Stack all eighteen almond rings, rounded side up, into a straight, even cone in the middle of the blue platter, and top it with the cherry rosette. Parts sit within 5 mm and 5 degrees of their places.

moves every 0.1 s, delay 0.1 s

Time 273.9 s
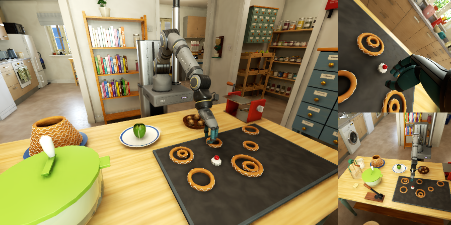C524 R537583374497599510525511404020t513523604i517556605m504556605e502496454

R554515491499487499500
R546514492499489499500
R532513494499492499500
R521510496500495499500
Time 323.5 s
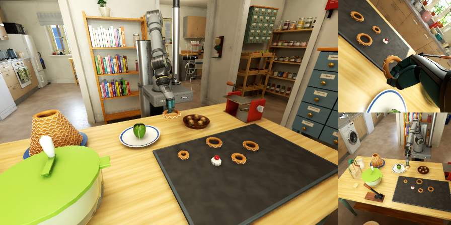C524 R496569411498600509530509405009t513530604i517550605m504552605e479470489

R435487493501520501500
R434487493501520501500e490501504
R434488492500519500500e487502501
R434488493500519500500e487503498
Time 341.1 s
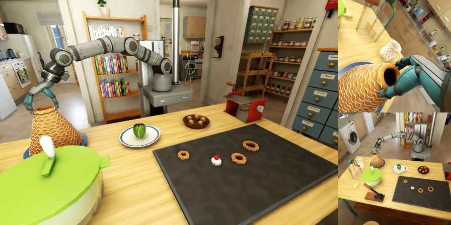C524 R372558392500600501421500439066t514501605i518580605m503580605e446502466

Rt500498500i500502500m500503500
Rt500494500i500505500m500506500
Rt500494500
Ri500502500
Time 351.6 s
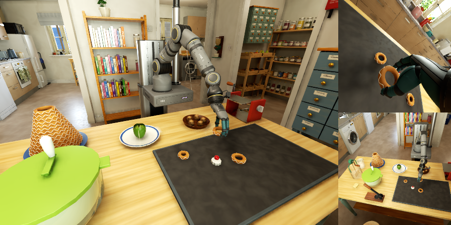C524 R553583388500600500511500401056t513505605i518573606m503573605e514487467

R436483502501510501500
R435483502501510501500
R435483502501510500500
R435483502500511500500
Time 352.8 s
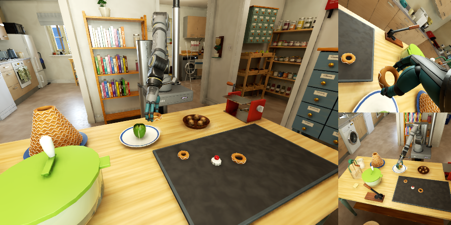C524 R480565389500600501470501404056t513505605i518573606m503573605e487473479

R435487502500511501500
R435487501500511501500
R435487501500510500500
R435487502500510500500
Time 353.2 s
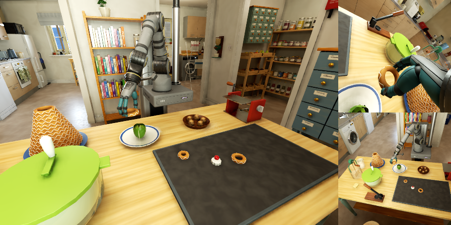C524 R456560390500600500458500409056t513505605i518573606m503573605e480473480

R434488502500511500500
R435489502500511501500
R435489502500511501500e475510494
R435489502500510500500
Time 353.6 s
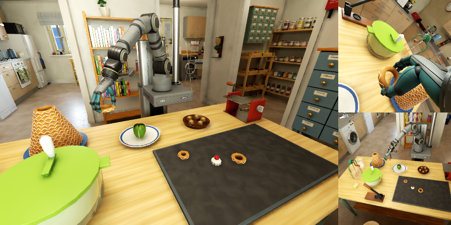C524 R433556390501600501446501416056t513505605i518573606m503573605e473475478

R434489502500511500500
R434489501500511500500
R435490501499511501500
R435491502499510501500
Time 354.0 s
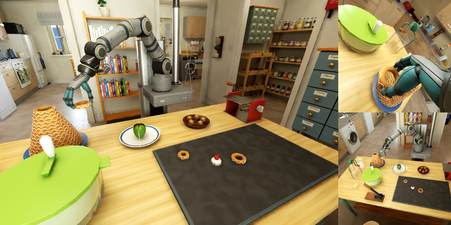C524 R409552391501600501435501424056t513505605i518573606m503573605e463480475

R437493502500510501500
R440495502500510501500
R449499501500509501500
R458502501499507501500
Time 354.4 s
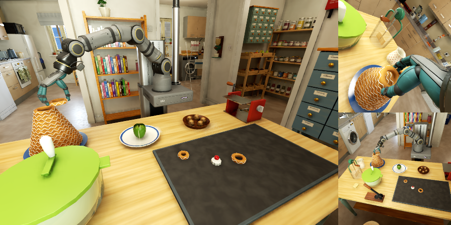C524 R386550391501600501426501433056t513505605i518573606m503573605e453491470

R470504500499505501500
R480504500
R491503500500502500500
hold
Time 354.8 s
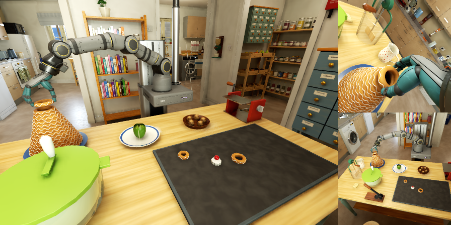C524 R374551392501600500422501438056t513505605i518573606m503573605e446501466

R500500500
hold
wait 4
R502499500
hold
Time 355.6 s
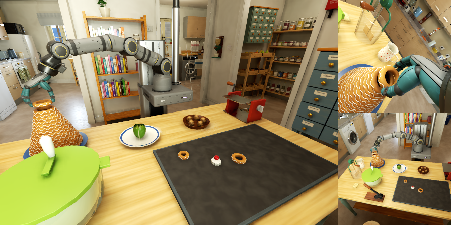C524 R372551392501600500421501439056t513505605i518573606m503573605e445503466

hold
hold
R501502498
R501504498
R501507498
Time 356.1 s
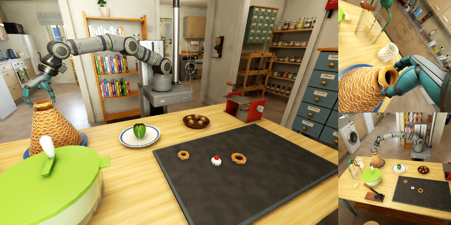C524 R372552391501600500421501439056t513505605i518573606m503573605e445502466

R500508499
R500506499
R500504500
R501502500
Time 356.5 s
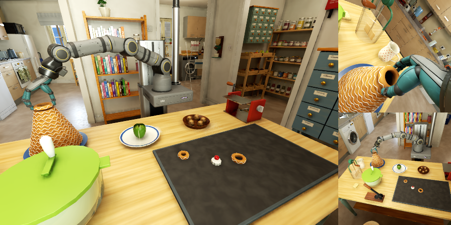C524 R372554391501600500421501439056t513505605i518573606m503573605e445503466

R501502500t500513499i499491499m500495499
Rt500504500i500497500m500498500
Rt500499500i500501500m500501500
Rt500499500i500502500m500502500
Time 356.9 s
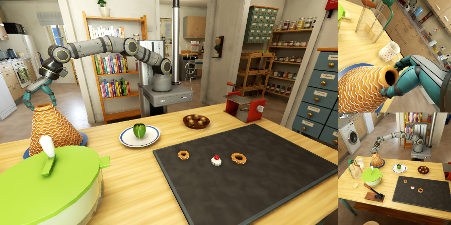C524 R372555391501600500421501439057t513504604i518573605m503573605e445503466

Rt500499500i500502500m500502500
Rt500498500i500502500m500503500
Rt500495500i500506500m500506500
Rt500495500m500506500
hold
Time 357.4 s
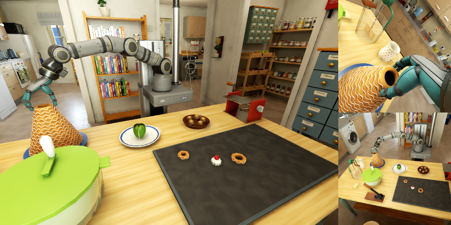C524 R372555391501600500421501439064t513501604i518577606m503577605e445503466

hold
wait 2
R501495500
R503489499500499500500t500504500i500498500m500497500
R509482499500498500500t500503501i500499500m500499500
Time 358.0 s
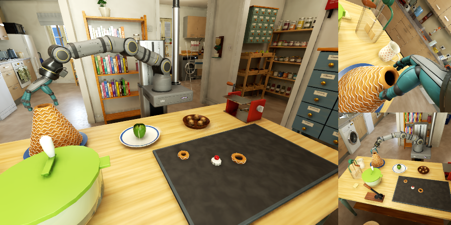C524 R372555391501600500421501439072t513497604i518581606m503581605e445503466

R517479497500497500500t500508501i500496501m500497500
R531483496500495500500t500502500i500497500m500498500
R543490494500493500500t500505500
R555498493500491500500t500510500i500494500m500496500
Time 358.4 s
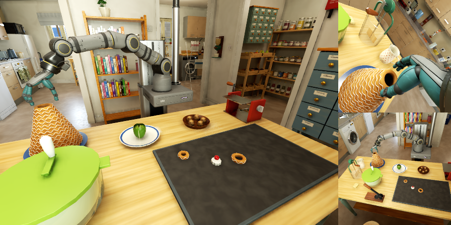C524 R377548390501600500423501436063t513503605i518578606m503579605e448497467

R562503492500490500500t500499500i500501500m500499500
R565507491500489500500i500501500
R565509491501489500500
R564510491501489500500
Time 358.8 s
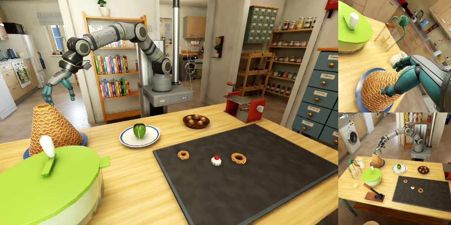C524 R398549388500600500431500427059t513505605i518576606m503576605e459485471

R564510491500490500500
R564510491500490499500
R564511491500489499500
R564511491501489499500
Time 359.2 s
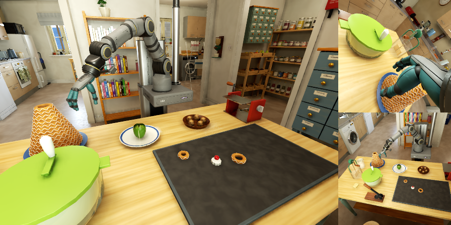C524 R422553385500600500441500419062t513502605i518577606m503577605e468479474

R564512491500489500500
R564512491500489500500
R563513491500489500500e515497499
R563514491501489499500
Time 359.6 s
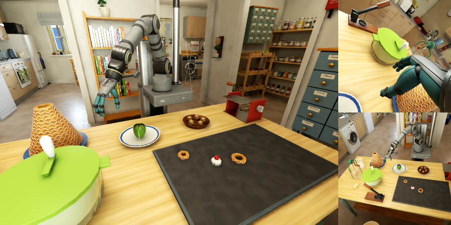C524 R445557382500600500453500412062t513502605i518577606m503577605e476476474

R563514491500490499500
R564514491500490500500
R564514492500490500500
R563515492500489500500
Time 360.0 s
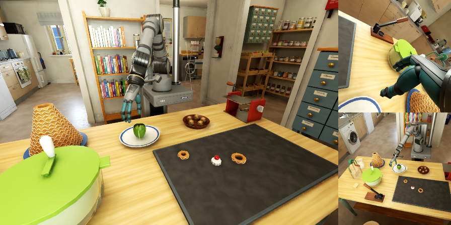C524 R468562379500600500465500406062t513502605i518577606m503577605e482476473

R562515491500489500500
R562516491500489500500
R563516491500489500500
R562517491500489500500
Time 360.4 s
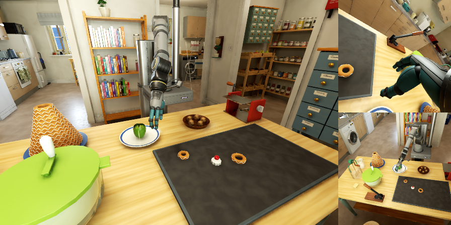C524 R491567377499600500478500402062t513502605i518577606m503577605e490479469

R563517491500489499500
R562517491500490499500
R562517492499490499500
R562517492499490500500
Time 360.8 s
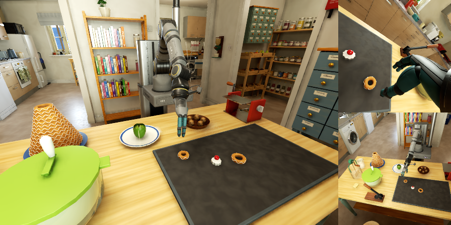C524 R513574374500600501491501400062t513502605i518577606m503577605e498484464

R562518492499489500500
R561519491500489500500
R561519491500489500500
R561519491500490500500
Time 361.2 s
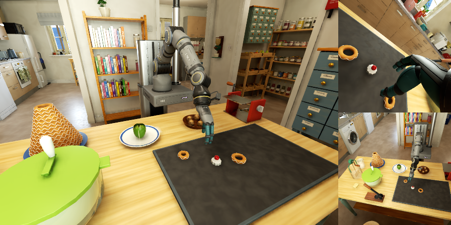C524 R533579371499600500503500400062t513502605i518577606m503577605e507492459

R560519492499490499500
R554519493499491499500
R545519494499492499500
R532516496499494500500
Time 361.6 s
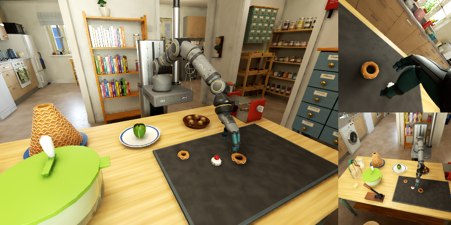C524 R558587368500600500517500401062t513502605i518577606m503577605e515505454

R520512497
R509506498
R503503499500500499500
hold
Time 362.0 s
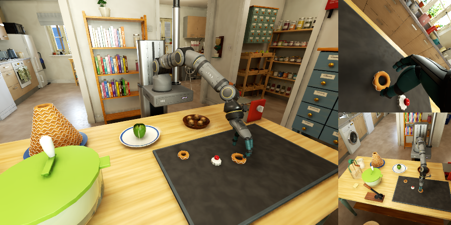C524 R567592367499600500522500402062t513502605i518577606m503577605e519514452

hold
R499499500
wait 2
R498499500
hold
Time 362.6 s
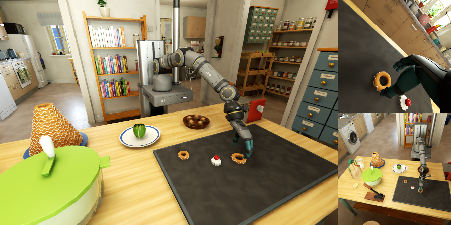C524 R567593367500600500522500402062t513502605i518577606m503577605e519515452

hold
R499499499
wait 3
R500509500
R500518501
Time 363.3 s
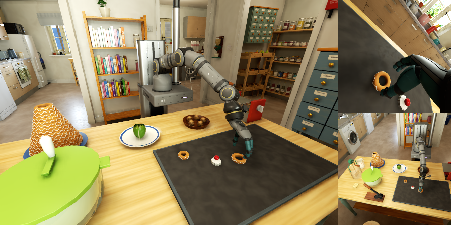C524 R567592367500600500522500402062t513502605i518577606m503577605e518514452

R499523501
R499519500
R499514500
R500510500
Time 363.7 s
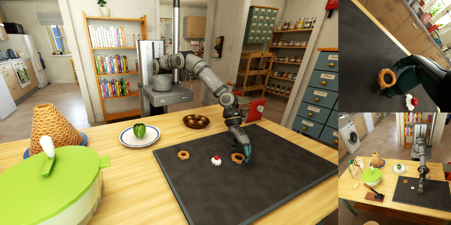C524 R567599367500600500522500402062t513502605i518577606m503577605e519518452

R500507500
R500504500
hold
hold
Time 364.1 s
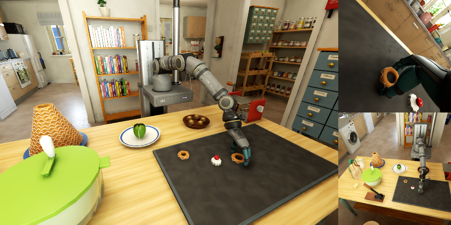C524 R567602367500600500522500402062t513502605i518577606m503576605e520521451

Rm500501500
Ri500499499m500497500
Rt500503499i500497499m500495500
Ri500496500
Ri500494500m500495500
Rt500505500i500494500m500495500
Rt500506500i500495500m500495500
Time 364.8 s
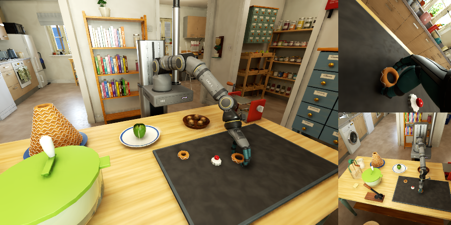C524 R567602367500600499522499402055t513505604i518572605m503573605e520521451

Rt500506500i500495500m500495500
Rt500501500i500499500m500495500
Rm500495500
Rt500507500i500496500m500499500
Rt501514500i500492500m500498500
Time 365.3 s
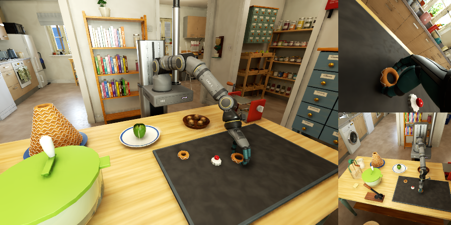C524 R567602367500600499522499402050t513506604i518570605m503568605e520521451

Rt501520498i499489499m500496499
hold
R499502500i499488499m501494499
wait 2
R498497500
R497491500e494493498
R495482500e492485499
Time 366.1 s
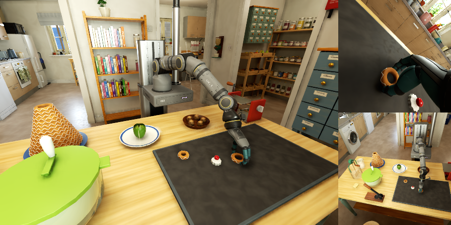C524 R567602367500600500522500402047t513509604i518569605m504569605e520521451

R492476501500501500500
R482473502501503500500
R471474504501505500500
R458474505500507500500
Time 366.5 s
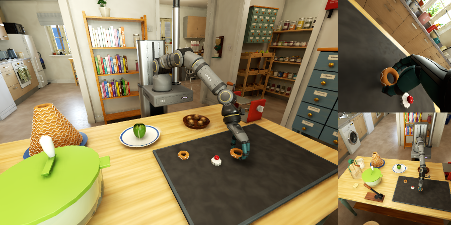C524 R564595368500600500521500402047t513509604i518569606m504569605e517514452

R449476507500508500500
R443477508500509500500
R440479508501510500500
R439479508501510501500
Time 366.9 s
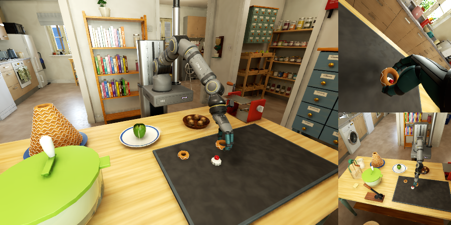C524 R548586370500600500511500401047t513509604i518569606m504568605e511499455

R438480508501511501500
R438480509501510500500
R438481509500510500500
R438481508500510500500
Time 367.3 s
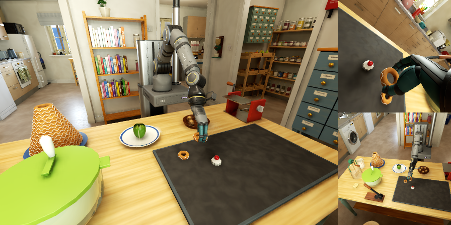C524 R526579372500600500499500400047t513509604i518569606m504568605e503488461

R439481508501511501500
R438482508501511500500
R438482508501510500500
R438483508500510500500
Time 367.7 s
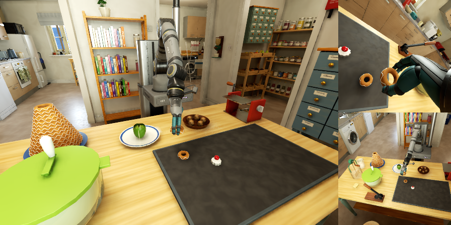C524 R506573375500600500487500401047t513509604i518569606m504568605e494482466

R438483508500510501500
R438483508500511501500
R438484508501511500500
R438484508501511500500
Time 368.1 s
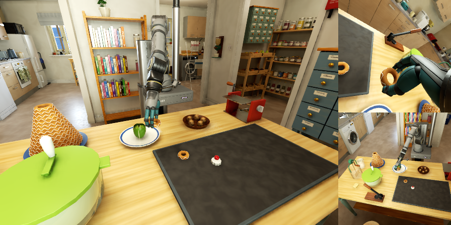C524 R481566378500600500473500404047t513509604i518569606m504568605e486478470

R438484508500510500500
R438484509500510500500
R438485509500510500500
R438486508500511501500
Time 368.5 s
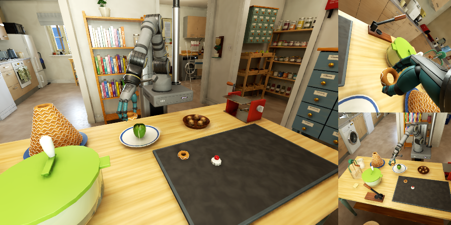C524 R458560381500600500461500408047t513509604i518569606m504568605e479476474

R437486508500511501500
R437486508500511501500e478505502
R437487509500510500500
R437487508500510500500
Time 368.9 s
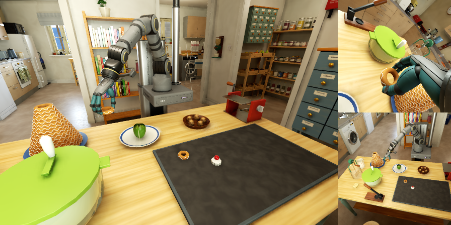C524 R436555384500600500448500414047t513509604i518569606m504568605e472477475

R438488508500510500500
R438488508500511500500
R437488508500511501500
R437489508500511501500
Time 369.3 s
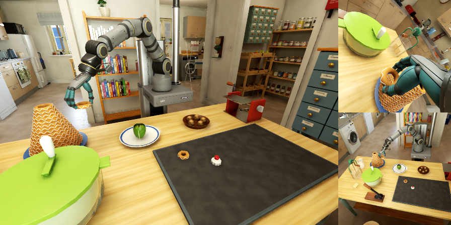C524 R413551386501600500438501422047t513509604i518569606m504568605e463481474

R437490508500510501500
R440492508500510500500
R443494508500510500500
R451498507500509501500
